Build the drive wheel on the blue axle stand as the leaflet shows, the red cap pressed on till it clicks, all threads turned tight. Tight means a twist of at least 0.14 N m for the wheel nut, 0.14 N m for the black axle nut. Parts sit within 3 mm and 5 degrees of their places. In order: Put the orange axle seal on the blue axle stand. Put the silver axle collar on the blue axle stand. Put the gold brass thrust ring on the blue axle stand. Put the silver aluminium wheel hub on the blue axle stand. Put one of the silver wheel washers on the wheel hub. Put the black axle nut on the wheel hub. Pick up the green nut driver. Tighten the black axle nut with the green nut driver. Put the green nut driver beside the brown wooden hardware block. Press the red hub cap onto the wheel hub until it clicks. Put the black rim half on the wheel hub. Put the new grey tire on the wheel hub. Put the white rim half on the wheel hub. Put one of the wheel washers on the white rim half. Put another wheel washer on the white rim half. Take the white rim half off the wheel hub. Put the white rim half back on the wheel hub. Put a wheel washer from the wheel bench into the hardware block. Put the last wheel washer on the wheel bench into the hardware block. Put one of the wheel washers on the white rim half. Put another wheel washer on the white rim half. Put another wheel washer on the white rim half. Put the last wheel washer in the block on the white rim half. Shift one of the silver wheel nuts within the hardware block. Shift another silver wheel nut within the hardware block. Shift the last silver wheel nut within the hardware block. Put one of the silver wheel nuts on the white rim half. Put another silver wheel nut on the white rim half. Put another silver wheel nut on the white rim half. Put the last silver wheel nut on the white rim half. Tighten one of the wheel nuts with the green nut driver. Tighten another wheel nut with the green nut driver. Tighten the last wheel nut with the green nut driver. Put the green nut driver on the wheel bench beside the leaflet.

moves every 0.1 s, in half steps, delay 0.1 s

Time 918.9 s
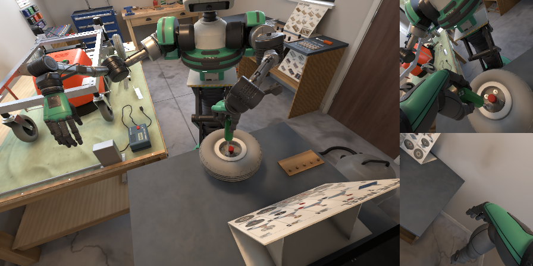C543 R387599366500600500539500408095t515492624i521602626m504602625r488603622l473600604e392586461 L517605370500600500534500406023t514472625i525433626m506435625r490457556l478458551e555561419

Li498509497
Lt501494499i499504499m500501500
Lt500499500i500499500m500500501
L500498500500498500500t500501500i500499500m500499500
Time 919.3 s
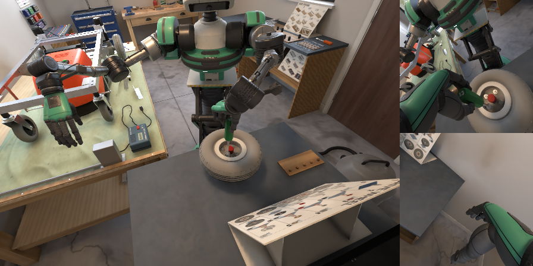C543 R387599367500600500539500408095t515492624i521602626m504602625r488603622l473600604e392586461 L517605370500600500534500406024t514473625i524432626m507435625r490457556l478458551e555561419

L500498500500496500500t500501500i500498500m500498500
L500500500500472500500t500502500i500498500m500497500
L502500500500432500500t500503500i500497500m500496500
L504498500500402500500t500507500i500495500m500493500r500501502l500501503
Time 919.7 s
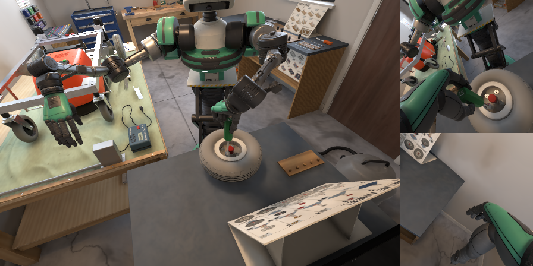C543 R387599367501600500539500408095t515492624i521602626m504602625r488603622l473600604e392586461 L517606370501600500546499411029t514474625i524430626m507432625r490457556l478458551e558561419

L504494500500392502500m500495500r500502506e638484532
L502494500500392502500t501503500i499498500r500502504l501502506
L500494502500392502500r500503504
Re500504500 L500500502500390502500r500502504l500500503e595474553
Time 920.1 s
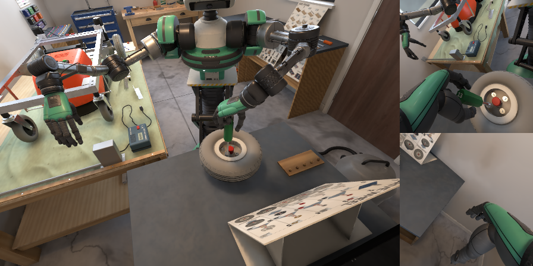C543 R388599367500600500539500408095t515492624i521602626m504602625r488603622l473600604e393585461 L517605370502600500594498467039t515480625i524426626m507426625r490459561l478460556e584558423

L500498500498390504500l500500502
L500498500498396504500e551442549
L498496502500404504500r500499502e520426540
L498496502500410502500l501500501
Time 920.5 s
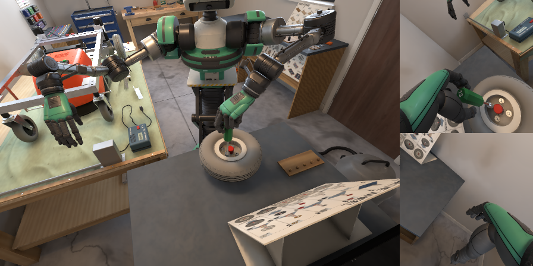C543 R387599366500600500539500408095t515492624i521602626m504602625r488603622l473600604e392586461 L517605370501600500591499541039t515480625i524426626m507426625r490461564l478461559e600550433

L498500502500414500500
L498500502500414500500
L500500500500410500500e462454502
L500500500500406500500e462484486
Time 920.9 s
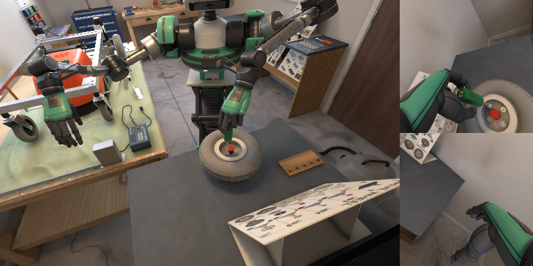C543 R387599367500600500539500408095t515492624i521602626m504602625r488603622l473600604e392586461 L517605370500600501550499586039t515480625i524426626m507426625r490460566l479461559e597534438

L498500500500400502500
L498500500500396502500
L498498500500392500500e406476473
L498500500502392498500
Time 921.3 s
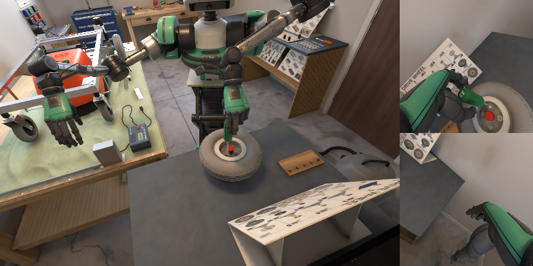C543 R388599366500600500539500408095t515492624i521602626m504602625r488603622l473600604e392586461 L517605370499600500482500598039t515480625i524426626m507426625r490460566l479461559e586530435

L498500502502392500500
L498502502502392500500e419540459
L498502502504390500500e429560457
L500504504504390502500
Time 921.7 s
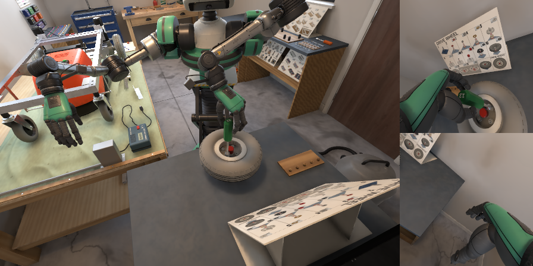C543 R387599367500600500539500408095t515492624i521602626m504602625r488603622l473600604e392586461 L517605370500600498419501558039t515480625i524426626m507426625r490460566l479461559e568531429

L500504504504392502500e422548475
L498502504502394500500
L498500504502416500500
L500500502502458500500
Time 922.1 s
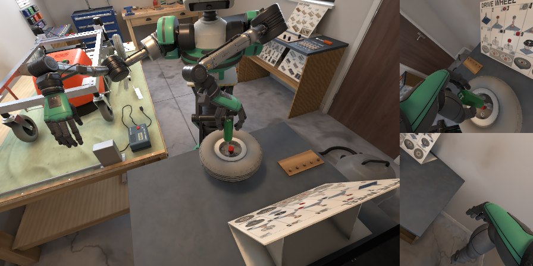C543 R387599367500600500539500408095t515492624i521602626m504602625r488603622l473600604e392586461 L517605370500600499401500485039t515480625i524426626m507426625r490460566l479461559e553542424

hold
L502500502500500500500
hold
hold
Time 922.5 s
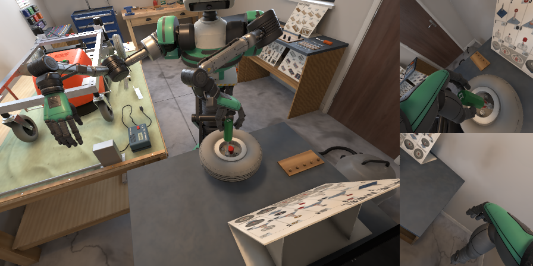C543 R387599367500600500539500408095t515492624i521602626m504602625r488603622l473600604e392586461 L517605370500600500403500475039t515480625i524426626m507426625r490460566l479461559e550546424

Lt500493500i500506500m500505500
hold
Lt500494500i500507500m500505500
Lt500494500i500507500m500505500
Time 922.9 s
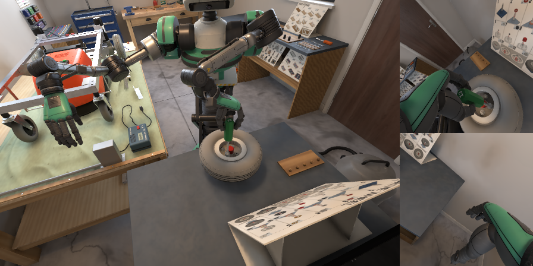C543 R387599367500600500539500408095t515492624i521602626m504602625r488603622l473600604e392586461 L517605370500600500403500475029t515474625i524431626m507431625r490460566l479461559e550546424

Lt500499499i500502499m500505500
Lm500505500
Lt500494498i500505499m500501499
Lt501487498i499507499m500502499r500500498l500500498
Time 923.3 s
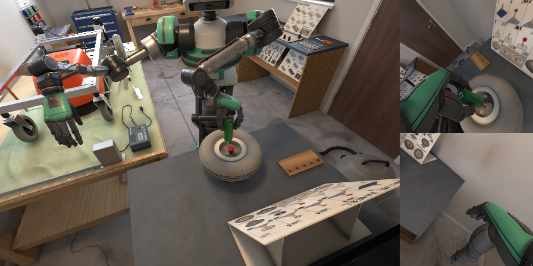C543 R387599367500600500539500408095t515492624i521602626m504602625r488603622l473600604e392586461 L517605370500600500403500475026t515475625i524433625m507435626r490460566l479461559e550546424

L500498500t501485497i499508499m499503498r500500497
Lr500500497l500500497
L500500500500502500500i499509498m500504498r500500497
L500500500500508500500r500500497l501499498e502490504
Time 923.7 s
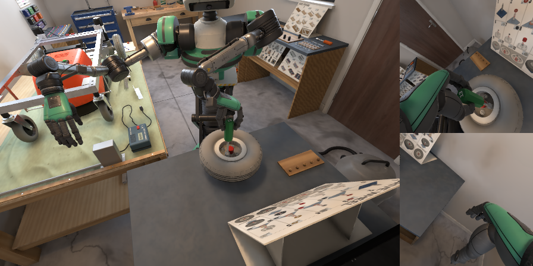C543 R387599367500600500539500408095t515492624i521602626m504602625r488603622l473600604e392586461 L517605370500600500403500475024t515473625i524433626m506435625r490460563l479460557e550546424

L500498500500536500500r500500497l501499498e518474508
L500498500498576500500r500500497l500499498
L502498500498604500500l500500498
L502498502500614500500t502485496i498510497m500504499r500499497l500500498e578452523
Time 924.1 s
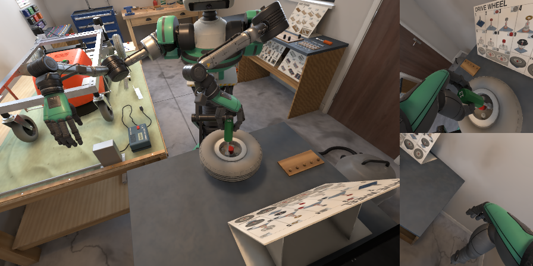C543 R387599366501600500539500408095t515492624i521602626m504602625r488603622l473600604e393586461 L517605370500600499401500512024t515473625i524433626m506435625r490460559l479459554e554541425

L500498502500616500500t502484496i498511497m500505499l500499498
L500496502500616500500l500499498e594472529
L500496500498614500500r499499499
L502496500498614500500e602500533
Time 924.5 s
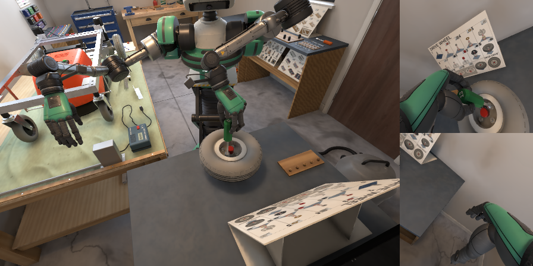C543 R387599366501600500539500408095t515492624i521602626m504602625r488603622l473600604e393586461 L517605370500600500442500581023t515473625i524434626m507435625r490459557l478459552e572533429

L502498502500616500500
L502498502500616500500r500498499e594530531
L502496500498610500500
L502496498498598502500
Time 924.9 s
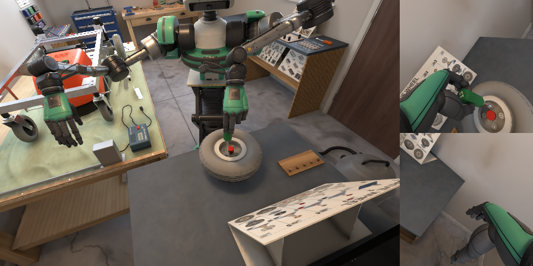C543 R387599367500600500539500408095t515492624i521602626m504602625r488603622l473600604e392586461 L517606370501600500520499598023t515473625i524434626m507435625r490458556l478458551e592536434

L502498498500590502500
L502498498500588500500
L502498498502588500500
L502500498502590500500
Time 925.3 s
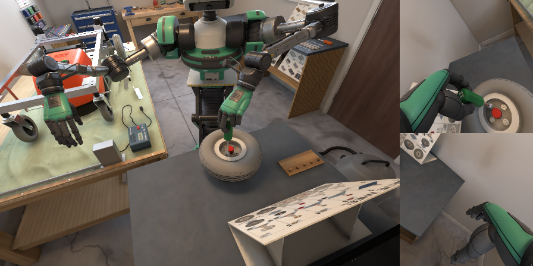C543 R387599367500600500539500408095t515492624i521602626m504602625r488603622l473600604e392586461 L517605370501600499576500565023t515473625i524434626m507435625r490457556l478458551e602546436

L502500498502598502500
L500500500500604500500
L500500502500610500500e431538451
L498502502500614500500
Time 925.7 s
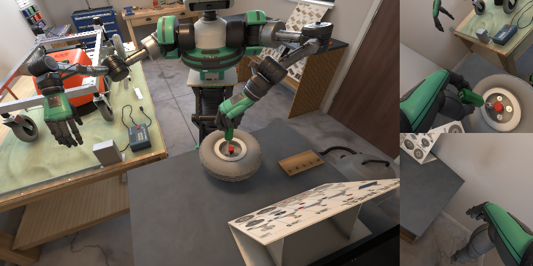C543 R387599367500600500539500408095t515492624i521602626m504602625r488603622l473600604e392586461 L517605370501600500600499500023t515473625i524434626m507436625r490457556l478458551e598558429

L498502502500616500500e385510449
L498502502500616498500
L500500502498606498500
L498502502500596498500
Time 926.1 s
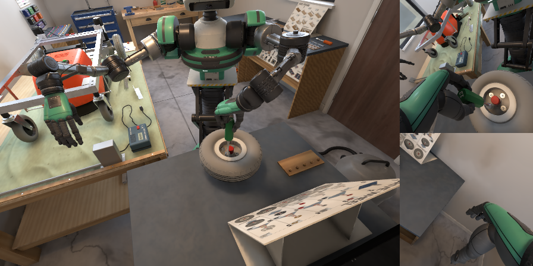C543 R387599366500600500539500408095t515492624i521602626m504602625r488603622l473600604e392586461 L517605370499600500568501427023t515473625i524434626m507436625r490457556l478458551e576561421

L500500502500572496500e388490495
L500500502500536496500
L504498500498510496500t503486496i498510497m500504498
Lt503487497i499509498m500503499
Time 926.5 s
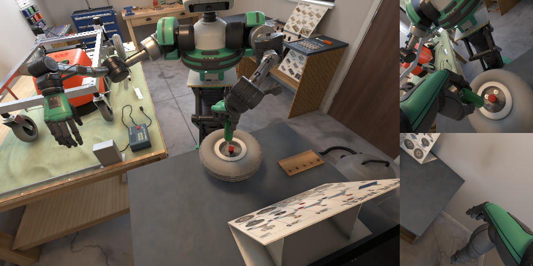C543 R387599367501600500539500408095t515492624i521602626m504602625r488603622l473600604e392587461 L517605370500600500534501406023t515473625i524434626m507435625r490457556l478458551e555561419

Lt503488497
Lt502488497
Lt501494499i499505499m500501500
L498500500500498500500t499500500i499500500m500501500
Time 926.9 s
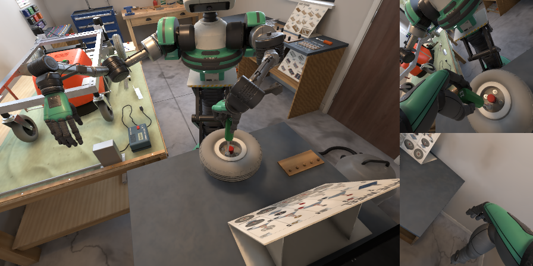C543 R387599367500600500539500408095t515492624i521602626m504602625r488603622l473600604e392586461 L517605370500600500534500406024t515473625i525433626m507435625r490457556l478458551e555561419

Lt500501500i499499500m500499500
L502500500500498500500t500501500i500498500m500498500
L502500500500474500500t500502500i500498500m500497500
L500498500500434500500t500502500i500497500m500497500
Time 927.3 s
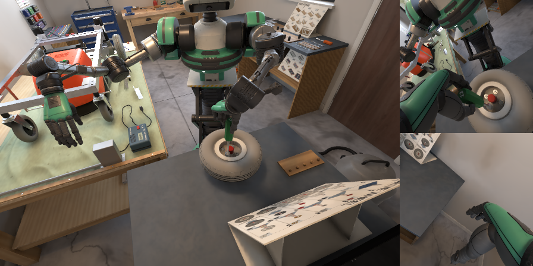C543 R387599367500600500539500408095t515492624i521602626m504602625r488603622l473600604e392587461 L517605370500600500536500407027t515475625i524431626m507434625r490457556l478458551e556561419

L502496498500404500500t500506500i500494500m500493500r500502504l500501501
L504496500500392502500i500495499l500502505e638484530
L504496500500390502500t500503499r500502507l500501504
L502494502500390502500i500500499l500501502
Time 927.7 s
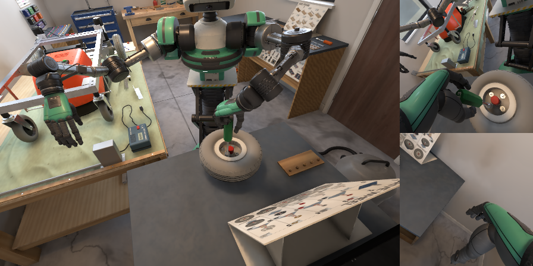C543 R387599366500600500539500408095t515492624i521602626m504602625r488603622l473600604e392586461 L517606370501600500586499449039t515480625i524426626m507427625r490459559l478460554e578559421

L500498502500392502500r500500504l501500502e595474553
L498496500498392502500r500500502
L498498500498396502500r500500502e551448547
L498496502498404504500r500500502l500500502e525430542
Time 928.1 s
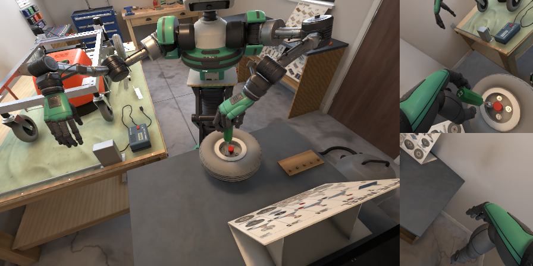C543 R387599367501600500539500408095t515492624i521602626m504602625r488603622l473600604e393586461 L517606370502600501597498523039t515480624i524426625m507426625r490460564l479460557e598553430

L498496502498412504500
L498498502500416502500l500500502e478416526
L498500502502416500500e464426516
L500500500500412500500e466458502
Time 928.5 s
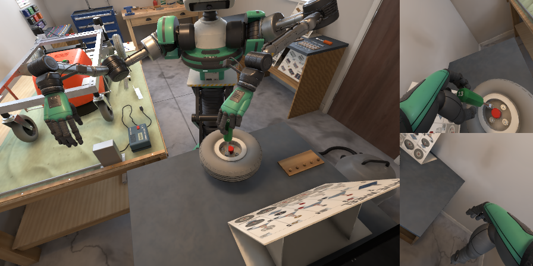C543 R387599367500600500539500408095t515492624i521602626m504602625r488603622l473600604e392586461 L517605370500600501565500576039t515480624i524426625m507426625r490459566l478460559e599538437

L500500500500404500500l500501501e464484486
L498498498500398502500
L498498498500394500500
L498500500502392500500e406476473
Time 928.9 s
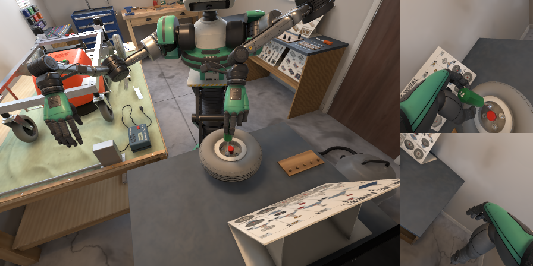C543 R388599367500600500539500408095t515492624i521602626m504602625r488603622l473600604e392586461 L517605370499600500502500600039t515480624i524426625m507426625r490459566l478461560e591532436

L496502502502390500500
L498502502502390500500
L498502502502392500500e416534461
L498500502502392500500e429558457
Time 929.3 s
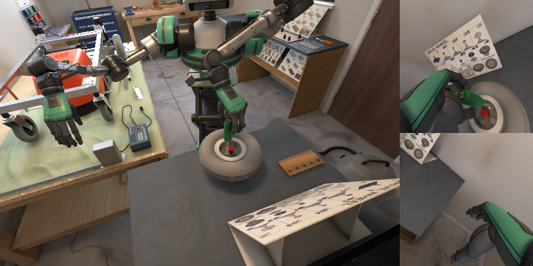C543 R387599367500600500539500408095t515492624i521602626m504602625r488603622l473600604e392586461 L517605370499600499432500573039t515480624i524426625m507426625r490459566l478461560e572529431

L500502504504390500500
L500504504504390500500
L498502504502392500500e426548483
L498502502502410500500
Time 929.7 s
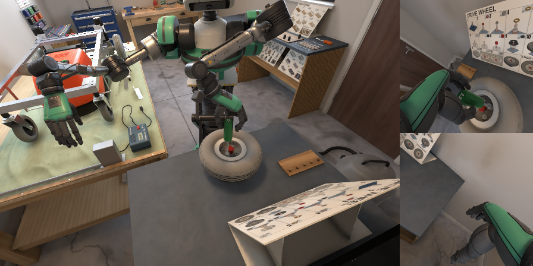C543 R387599366500600500539500408095t515492624i521602626m504602625r488603622l473600604e392586461 L517605370500600499400500504039t515480624i524426625m507426625r490459566l478461560e557540425

L500500502502448500500
hold
hold
hold
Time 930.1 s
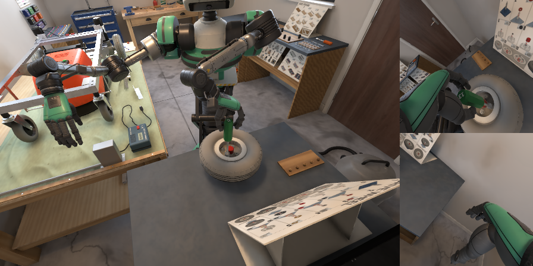C543 R387599366500600500539500408095t515492624i521602626m504602625r488603622l473600604e392586461 L517605370500600500404500471039t515480624i524426625m507426625r490459566l478461560e549546424

Lt500496500i500504500m500505500
hold
Lt500496500i500504500m500505500
Lt500497500i500504500m500505500
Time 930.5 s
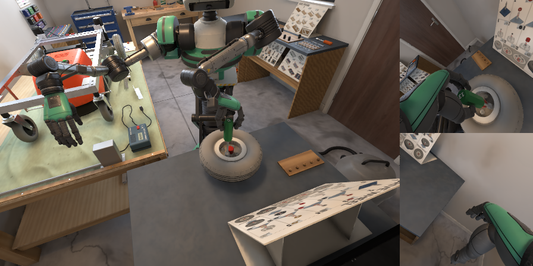C543 R387599367500600500539500408095t515492624i521602626m504602625r488603622l473600604e392586461 L517605370500600500404500472032t515477624i524430625m507430625r490459566l478461560e549546424

Lt500497500i500504500m500505500
Lt500497500i500504500m500505500
Lt500501500i500504500m500503500
Lt500496499i499501500m500502499l501500499
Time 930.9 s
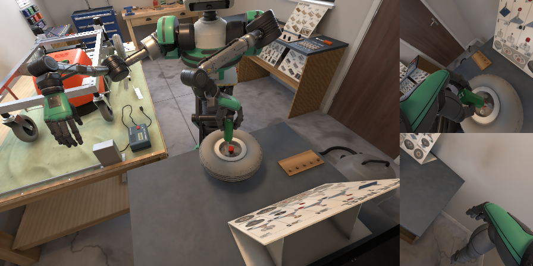C543 R387599367500600500539500408095t515492624i521602626m504602625r488603622l473600604e392586461 L517605370500600500404500472026t515476624i524434625m507435626r490459566l478461560e549546424

Lt501490498i499502499m499504498r500500497l501499498
Lt501484496i499504498m499506497l501500497
L500500500500502500500i499506498r500500497l501500497
L500498500500508500500i499507499m500507498r500500497l501500497
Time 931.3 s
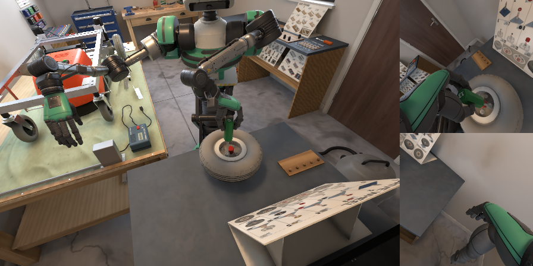C543 R387599367500600500539500408095t515492624i521602626m504602625r488603622l473600604e392586461 L517605370500600500404500472024t515473624i524433625m506436625r490460564l479461557e549546424

L500498500500526500500i499508498r500500497e512478508
L500498500498562500500r500500497l500500498
L500498500498592500500t501487497r500500497l500500498
L500498502500604500500
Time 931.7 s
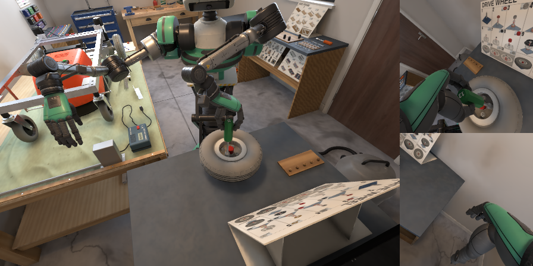C543 R387599366501600500539500408095t515492624i521602626m504602625r488603622l473600604e392586461 L517605370500600500400500502023t515474624i524434625m506437625r490460560l479461554e552542425

L502498502500606500500m500506498r500499497l500499498e576458523
L502496500498606500500
L500496500498608500500
L498496502500608500500e594490529
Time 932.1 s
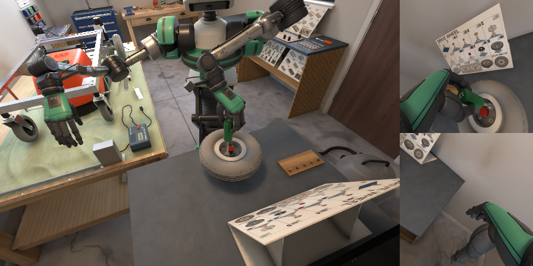C543 R387599367501600500539500408095t515492624i521602626m504602625r488603622l473600604e393586461 L517606370500600500429500571024t515474624i524434625m506437625r490459557l479460552e568534428

L500496502500606500500i499506499r499499499l500499499
L502496502500606500500e594514531
L502496500498604500500
L502498500498602500500e576534525
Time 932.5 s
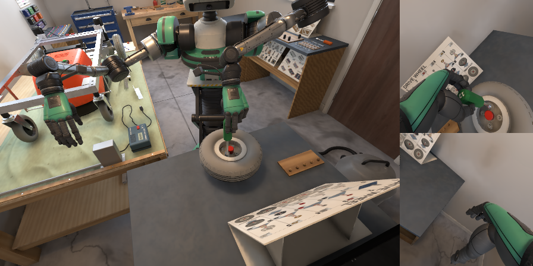C543 R387599367501600500539500408095t515492624i521602626m504602625r488603622l473600604e392586461 L517605370501600500499500600024t515474624i524434625m506437625r490458556l478459551e587534433

L502498498500600502500
L502498498500596502500
L504498498500590502500
L502498498500588500500
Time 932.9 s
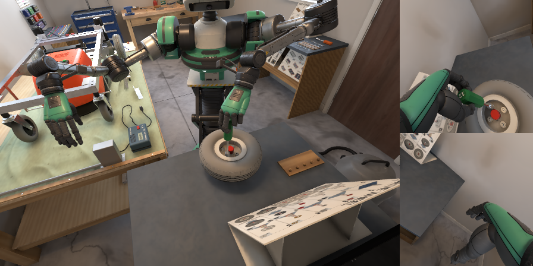C543 R387599367500600500539500408095t515492624i521602626m504602625r488603622l473600604e392586461 L517605370500600500564500577024t515474624i524434625m506437625r490458556l478459551e601543436

L502500498502588500500
L502500500502592500500
L500500500502600500500
L498500500500606500500e437534455
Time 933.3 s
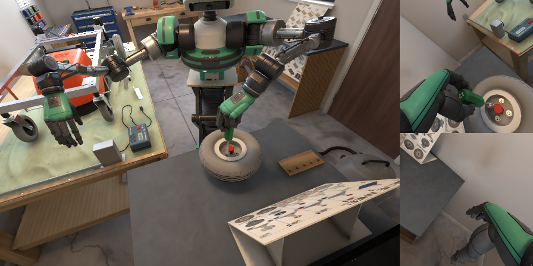C543 R387599367500600500539500408095t515492624i521602626m504602625r488603622l473600604e392586461 L517605370501600500597499523024t515474624i524434625m506437625r490458556l478459551e601555432

L498502502500608500500
L498500502500608500500
L500502502500608498500
L500502502500604498500
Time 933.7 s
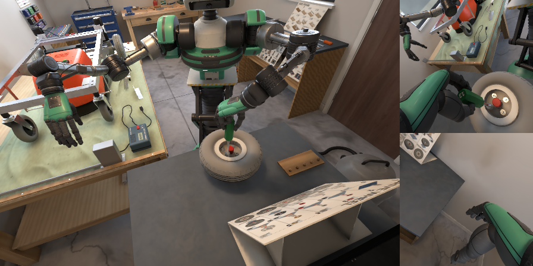C543 R387599367500600500539500408095t515492624i521602626m504602625r488603622l473600604e393585461 L517605370500600500586501449024t515474624i524434625m506437625r490458556l478459551e585561423

L498502502498596498500
L498502502498584498500t500487497i499507498r500499499l500499500e378488488
L500500502500556496500
hold
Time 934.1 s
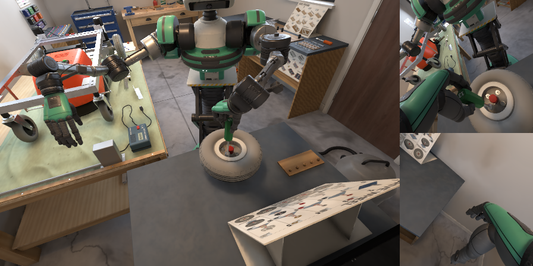C543 R387599366500600500539500408095t515492624i521602626m504602625r488603622l473600604e393586461 L517605370499600500538501408024t515474624i524434625m506437625r490458556l478458551e560562419

hold
L504500500498500498500
hold
hold
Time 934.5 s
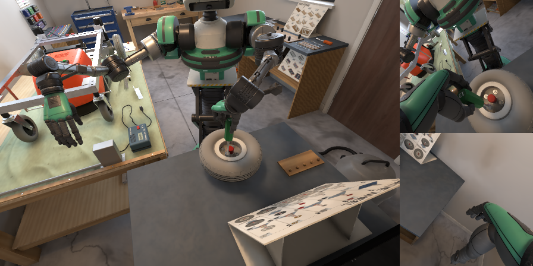C543 R387599367500600500539500408095t515492624i521602626m504602625r488603622l473600604e392586461 L517605370500600500533500406024t514474624i524434625m506437625r490457556l478458551e555561420

Lt500489497i499505498m500504498
L500498500500498500500t500496499i500502499m500502499
Lt500501500i500499500m500499500
L502498500500490500500t500501500i500499500m500499500
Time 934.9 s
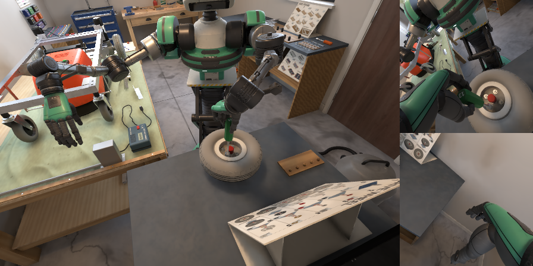C543 R387599367500600500539500408095t515492624i521602626m504602625r488603622l473600604e392586461 L517605370500600500534500406025t514475624i524434625m506436625r490457556l478458551e555561419

L500498500500454500500t500502500i500498500m500498500
L500498500500416500500t500502500i500498500m500498500e618492509
L504498500500396502500t500505500i500495500m500494500r500500501l500500501
L504496500500390502500t501504500i500495500m500492500r500500503l501502503e636482538
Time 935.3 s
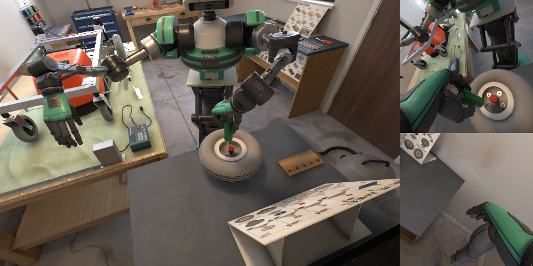C543 R387599366501600500539500408095t515492624i521602626m504602625r488603622l473600604e392586461 L517606370502600500568499426030t514477624i524431625m506433625r490457556l478458551e568561420

L502496500500390502500r500503505l501503504
Re500500500 L500496502500390502500r500502506l500501504e603472551
L498496502500390504500r500500504l500500502
L500496500500392504500r500500504l500500502e563452551
